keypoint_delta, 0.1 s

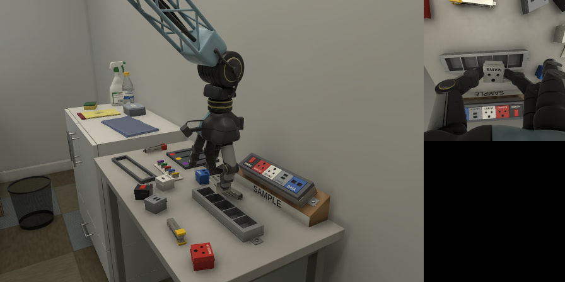R 15 357 787, -2 100 3, -43 -4 90, 39, tips 0 -34 176, 30 107 171, 0 28 178, -30 107 171. Camera 459, 0 32 95, 100 1 0

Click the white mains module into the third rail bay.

R511513482496499515502500485t500517495i500500500m500474491r500500500
